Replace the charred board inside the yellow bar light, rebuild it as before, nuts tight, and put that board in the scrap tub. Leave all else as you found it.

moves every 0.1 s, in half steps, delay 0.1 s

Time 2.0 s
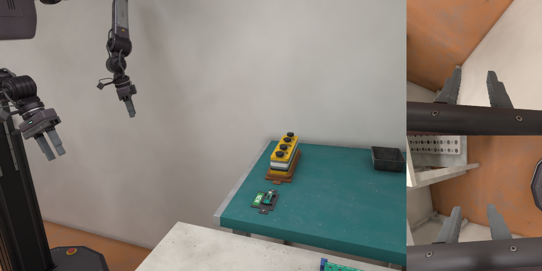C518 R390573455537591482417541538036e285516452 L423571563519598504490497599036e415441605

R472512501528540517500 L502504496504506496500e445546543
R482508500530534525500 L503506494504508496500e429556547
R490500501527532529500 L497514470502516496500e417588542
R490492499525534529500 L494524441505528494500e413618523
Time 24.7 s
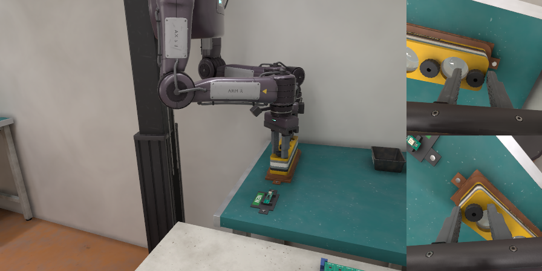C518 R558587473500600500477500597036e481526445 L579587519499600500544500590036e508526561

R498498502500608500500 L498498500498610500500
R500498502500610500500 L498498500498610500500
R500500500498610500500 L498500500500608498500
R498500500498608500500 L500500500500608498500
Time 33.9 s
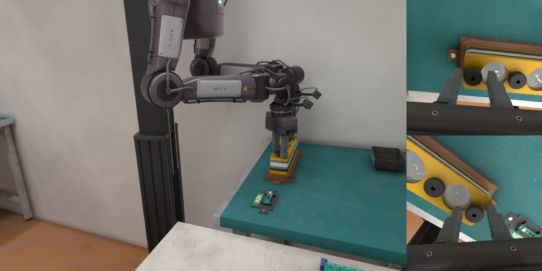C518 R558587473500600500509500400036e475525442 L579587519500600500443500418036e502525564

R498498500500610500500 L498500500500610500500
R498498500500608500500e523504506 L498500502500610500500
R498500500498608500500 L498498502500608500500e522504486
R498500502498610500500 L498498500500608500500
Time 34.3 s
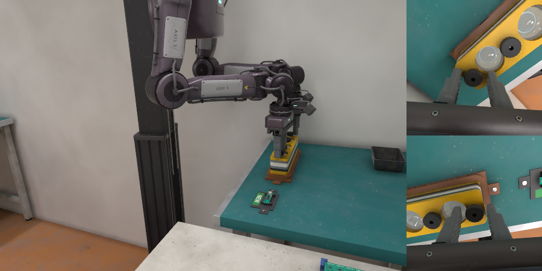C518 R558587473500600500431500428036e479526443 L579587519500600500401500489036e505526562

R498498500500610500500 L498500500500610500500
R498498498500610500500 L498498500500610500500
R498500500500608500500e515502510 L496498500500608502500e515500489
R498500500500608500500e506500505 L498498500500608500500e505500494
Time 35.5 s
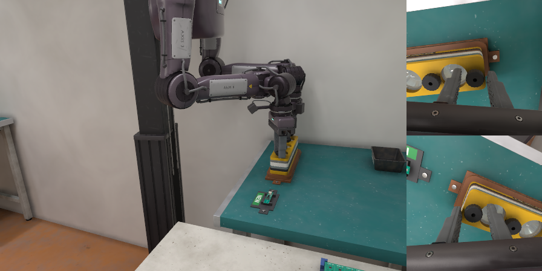C518 R558587473500600500502500600036e483526445 L579587519500600500565500576036e510526559

hold
hold
R498498502500500500500
L498500498
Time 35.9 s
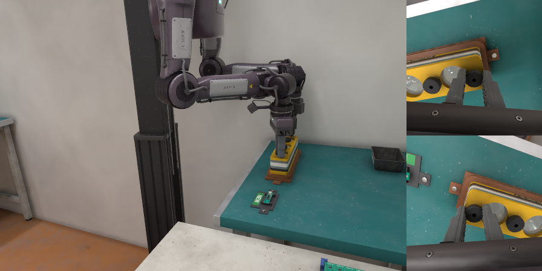C518 R558587473500600500503500600023e483526445 L579587520500600500566500575022e510526559

R498498502500500500492 L498500498500500500491
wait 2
R498498502500452500500 L498500498500452498500
R498498502500404500500 L498500498500406498500
R498498502500390500500 L496500498500390500500
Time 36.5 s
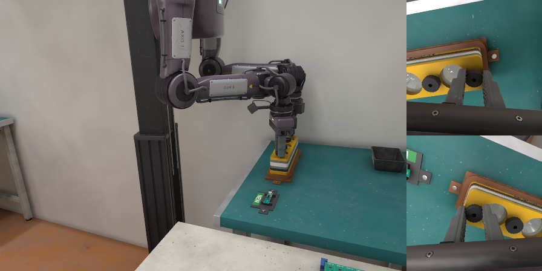C518 R558587473500600500478500598022e481526444 L579587520500600500546500589022e508526560

R498498502500390500500 L496500498500388500500
R498498502500390500500 L496500498500388500500
R498498500500390500500 L496500500500388500500
R498498500502390500500 L496500500500388500500
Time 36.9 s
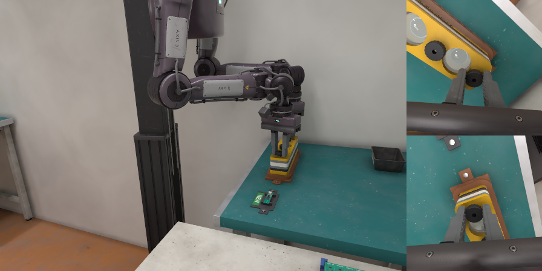C518 R558587473500600500412500548022e477525442 L579587519500600500464500593022e504526562

R498498500502390500500 L496500500500388500500
R498498500500392500500 L498500500500388500500
R498498500500392500500 L498500500500388500500
R498498500500390500500 L496500500500388500500
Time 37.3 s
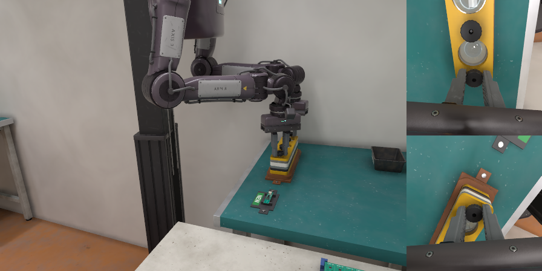C518 R558587473500600500406500465022e474524441 L579587519500600500406500534022e501525564

R498498500500390500500 L496500500500390500500
R498498500500392500500 L496500502500390500500
R500498500500392500500 L496500502500390500500
R500498500500390500500 L494500499500390500500
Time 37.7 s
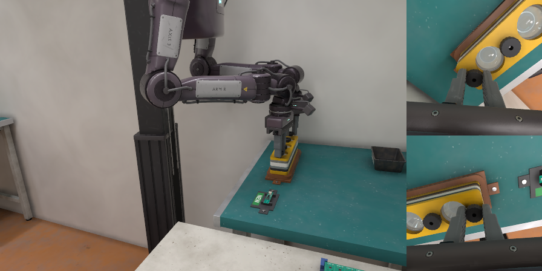C518 R558587473500600500464500407022e473524441 L579587519500600500413500452022e501525565

R498498502500390500500 L494500499500390500500
R498498502500390500500 L494500499500390500500
R498498502500390500500 L494500499500390502500
R498498502500392500500 L494500499500390502500
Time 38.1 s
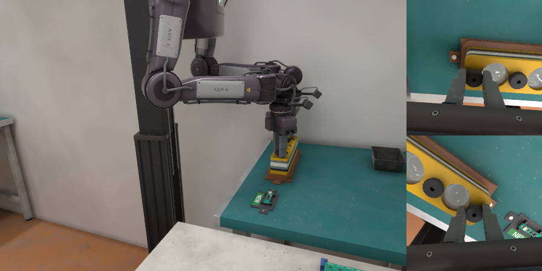C518 R558587473500600500547500412022e475525442 L579587519501600500479500402022e502525565

R498498502500392500500e523506514 L494500497500390500500
R498498502500390500500 L494500497500390502500e524504486
R500498502500390500500 L494500497500390502500
R500498502500390500500 L494500497500390500500
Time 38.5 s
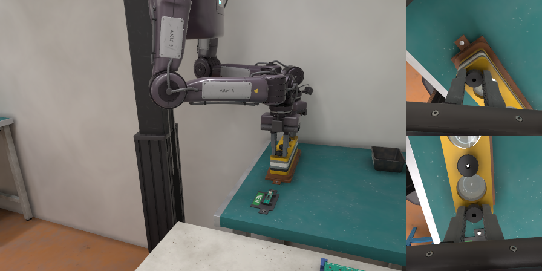C518 R558587473500600500594500466022e478525444 L579587520500600500551500414022e506526564

R500498502500390500500 L494500497498390500500
R498498502500390500500e517502508 L494500497498390500500
R498498502500392500500e506500505 L496500498500390502500e511500489
R498500502500392500500e504500502 L496500498500390502500e504500498
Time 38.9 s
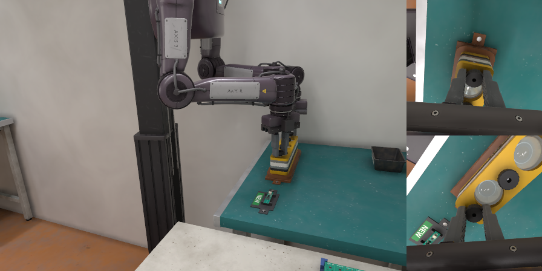C518 R558587473500600500582500558022e482526446 L579587520501600500600499492022e510526561

R498500502500390500500e502500500 L496500498498390500500e499500494
R498498502502390500500e500500502 L496500498500390500500e499500494
R498498502502390500500e502500502 L498500498500390500500e498500496
R498500502500390500500e502500500 L498500498498390500500e499500494
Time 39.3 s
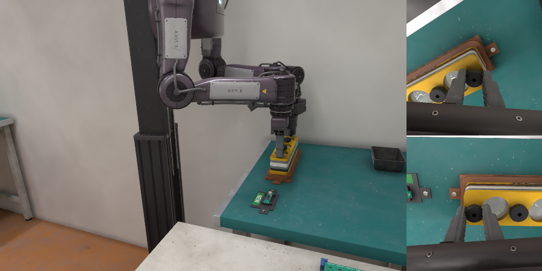C518 R558587473500600500511500599022e483526446 L579587519500600500572500569022e510526561

R498498502500396500500e500502502 L498498498500398500500e500502496
R498494502500438500500 L498494500500438500500
R498490502500480500500 L498490500
L498492500500496500500
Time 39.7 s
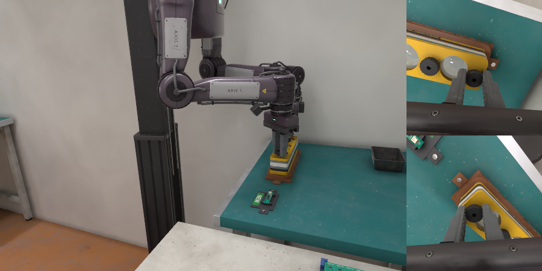C518 R558586473500600500453500588022e482526447 L579586519500600500521500598022e511526561

R498498498500500500500
hold
hold
hold
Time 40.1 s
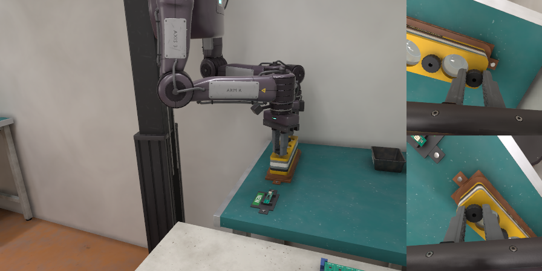C518 R558586473500600500453500588022e482526448 L579586519499600500520500598022e511526562

hold
R498492502500512500500 L498492500500512498500
R500486498500528500500 L502488498500530498500
R510490481500556500500 L521488490500562500500
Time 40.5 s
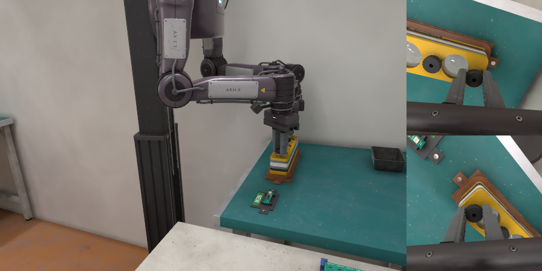C518 R558584472500600500462500593022e481526450 L579584519500600500530500595022e512526564

R518494460500584500500 L540492482500590500500
R523496450500596498500 L549494475498602500500
R523496448498598498500 L547496473498606500500
R521496448498596500500 L540502478500604500500
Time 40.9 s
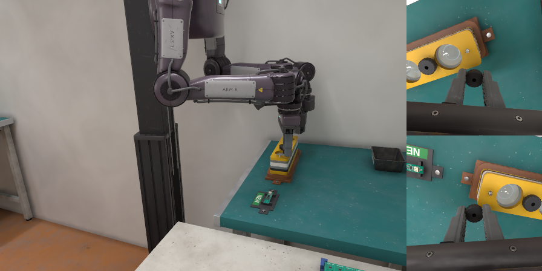C518 R563583462500600500531500595022e480526451 L589583514500600500588500548022e516526559

R521498452500596500500 L532512483500604500500
R518504460500596498500 L525522489498604498500
R515512467498596500500 L515532493498604498500
R508526477498596500500 L506544497500606500500
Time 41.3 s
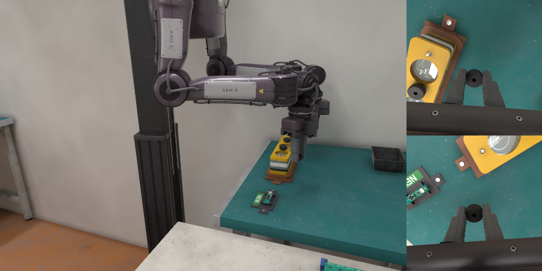C518 R568585453500600500588500548022e480526450 L595588511500600500595500470022e517526554

R505536486498598500500 L502552500500604500500
R503546492500598500500 L498554500498602500500
R500552498500596498500 L496554500498596500500
R498554502498594498500 L498548502500562500500e521500510
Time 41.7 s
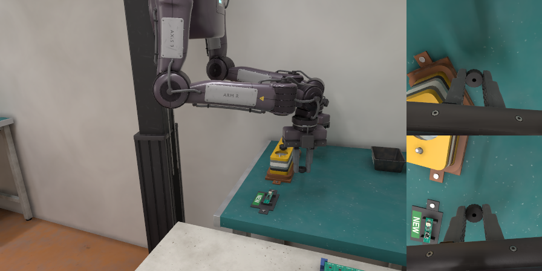C518 R569595451500600500597500475022e480526446 L595601511500600500546500411022e518526554

R496554502498584500500 L500538502500526500500
R498546500500552500500 L500520502
R498534502500520500514 L498506500500500500514
R498518500 L498500500
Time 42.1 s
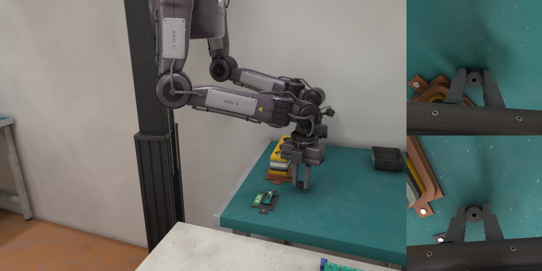C518 R569605451500600500578500437022e482526446 L596606511500600500535500406022e521526555

hold
hold
hold
R498498502
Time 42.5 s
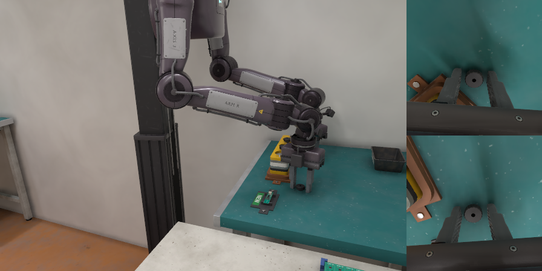C518 R569606451500600500578500437036e482526446 L596606511500600500535500406036e521526555

hold
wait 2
R498476500 L498472500500518500500
R500450500 L498446500500542500500
R498430502 L498444502500568500500
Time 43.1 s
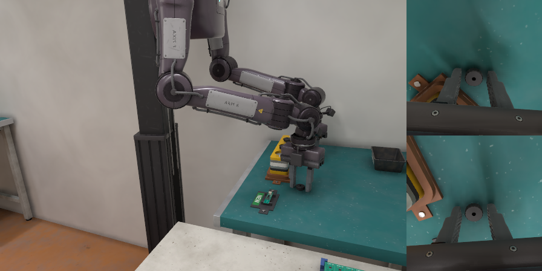C518 R569602451500600500578500437036e480526446 L596602511500600500526500403036e520526556

R496422502 L498456502500592500500
R498432500 L500462502500602500500
R500450500 L500464502500602500500
R500474502 L498468500500602500500
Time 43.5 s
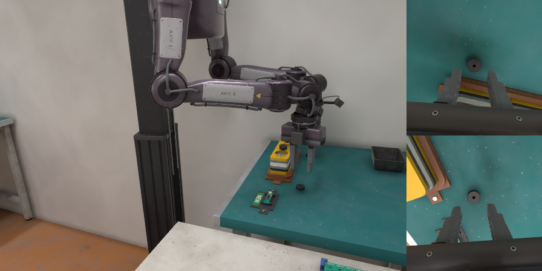C518 R569587451500600500578500437036e478526447 L596592511500600500457500410036e521526557

L496468498500602502500
L494470499500602502500
R498500500 L492474499500604500500
L486480499500602500500
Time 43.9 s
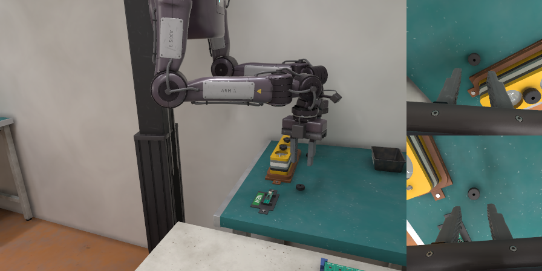C518 R569585451500600500578500437036e478526447 L595586511500600500405500468036e522526554

L482484496500602500500
L477490494500604500500e498498484
L472494495502604500500e485500492
L469498493500602500500e478502498
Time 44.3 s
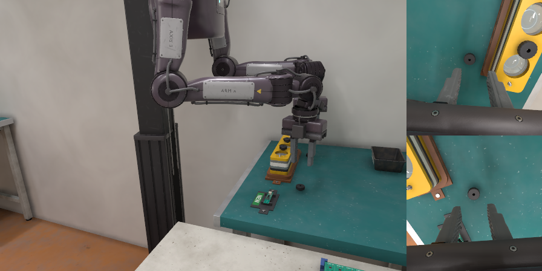C518 R569585451500600500578500437036e478526447 L591583510500600500411500546036e520526551

L467500493500602500500e480502502
L467500493500604500500e479502504
L467500493500604500500e481500504
L467500493500604500500e481500506
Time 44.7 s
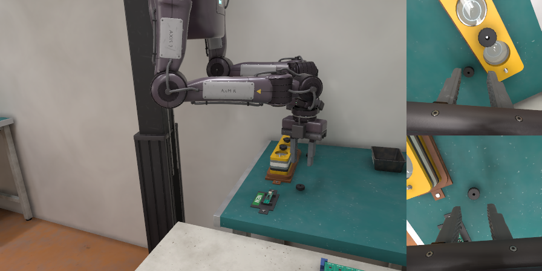C518 R569585451500600500578500437036e478526447 L584583508500600500471500596036e515526551

L469500493500602500500e481500506
L467500493500602500500e481500506
L467500493500604500500e483500506
L467500493500604500500e483500508
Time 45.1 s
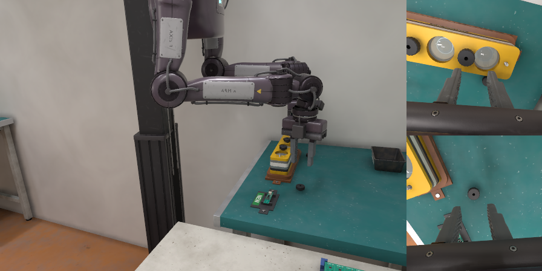C518 R569585451500600500578500437036e479526447 L578583506500600500539500592036e512526553

L471500493500594500500e487500505
L482500496500558500500e494500501
L494500499
L498500502
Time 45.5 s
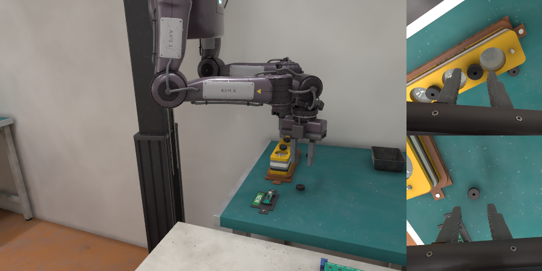C518 R569585451500600500578500437036e479526447 L572583505500600500587500549036e509526554

hold
hold
hold
L500508500
L500518500
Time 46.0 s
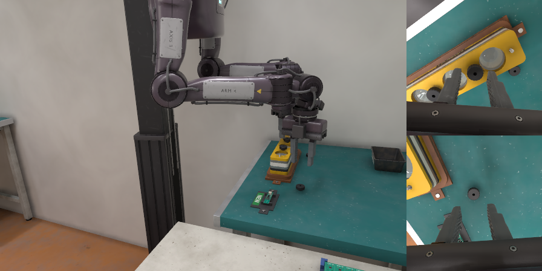C518 R569585451500600500578500437036e479526447 L572583505500600500587500549036e510526555

L500520502
L498516502
L498508502
L498502500
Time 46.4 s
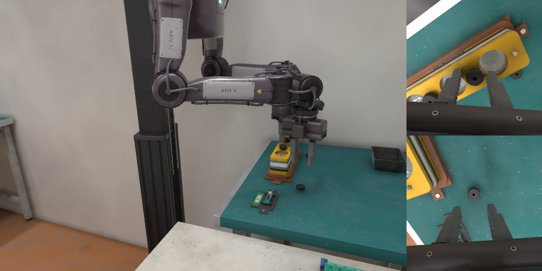C518 R569585451500600500578500437036e479526447 L572588505500600500587500549036e513526560

hold
L498498500500500500479
hold
hold
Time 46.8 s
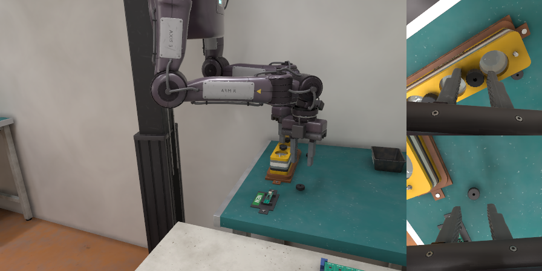C518 R569585451500600500578500437036e479526447 L572588505500600500587500549036e513526560

hold
hold
hold
hold
